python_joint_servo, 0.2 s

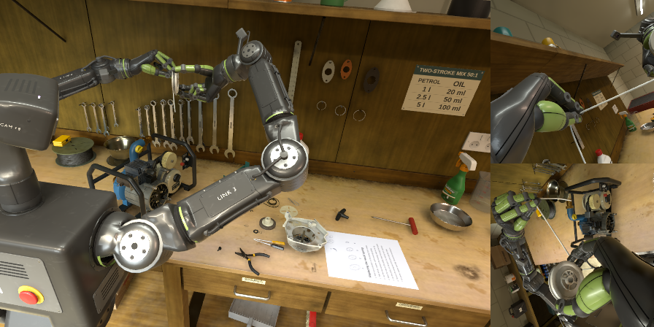R joints -41 124 76 81 158 -80 95, 420 -169 549, -25 97 -1, 55 13 -83, 61, tips 14 6 124, 24 82 125, 6 83 125, -10 43 56, -22 41 51. L joints 111 19 -90 60 6 32 110, 590 -91 520, 17 -87 -47, -20 44 -88, 0, tips 15 -42 126, 25 -50 126, 7 -49 126, -10 -42 57, -22 -41 52. Torso joints 470. Camera -355 -447 770, 86 9 -50, 14 -99 7
right.servo_j([-0.708, 2.162, 1.332, 1.407, 2.764, -1.395, 1.659])
right.gripper.move(0.061)
right.move_thumb(0.014, 0.006, 0.124)
right.move_index(0.024, 0.082, 0.125)
right.move_middle(0.006, 0.083, 0.125)
right.move_ring(-0.010, 0.043, 0.056)
right.move_little(-0.022, 0.041, 0.051)
left.servo_j([1.935, 0.333, -1.575, 1.042, 0.111, 0.566, 1.928])
left.gripper.move(0.000)
left.move_thumb(0.015, -0.042, 0.126)
left.move_index(0.025, -0.050, 0.126)
left.move_middle(0.007, -0.049, 0.126)
left.move_ring(-0.010, -0.042, 0.057)
left.move_little(-0.022, -0.041, 0.052)
torso.move(0.470)

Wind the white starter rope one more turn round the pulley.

right.servo_j([-0.707, 2.162, 1.332, 1.406, 2.764, -1.397, 1.660])
right.gripper.move(0.046)
right.move_thumb(0.016, 0.028, 0.122)
right.move_index(0.023, 0.073, 0.124)
right.move_middle(0.006, 0.072, 0.123)
left.servo_j([1.992, 0.277, -1.557, 0.928, 0.055, 0.642, 1.850])
left.move_thumb(0.016, -0.055, 0.122)
left.move_index(0.022, -0.043, 0.124)
left.move_middle(0.006, -0.045, 0.124)
left.move_little(-0.021, -0.041, 0.052)
